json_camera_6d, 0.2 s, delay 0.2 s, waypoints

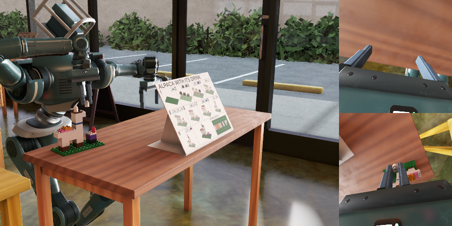R -307 -43 1371, 12 99 10, -77 16 -61, 14. L -100 -48 1889, -1 97 25, -57 20 -80, 110. Base. Camera 503, 1 -97 -24
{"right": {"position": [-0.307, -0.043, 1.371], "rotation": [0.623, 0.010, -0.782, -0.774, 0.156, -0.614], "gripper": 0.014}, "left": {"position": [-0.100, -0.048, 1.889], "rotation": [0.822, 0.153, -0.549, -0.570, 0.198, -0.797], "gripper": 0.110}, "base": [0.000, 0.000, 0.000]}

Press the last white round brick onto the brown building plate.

{"right": {"position": [-0.369, -0.076, 1.435], "rotation": [0.669, 0.013, -0.743, -0.734, 0.165, -0.659], "gripper": 0.000}, "left": {"position": [-0.100, -0.048, 1.889], "rotation": [0.821, 0.144, -0.552, -0.570, 0.195, -0.798], "gripper": 0.110}, "base": [0.000, 0.000, 0.000]}
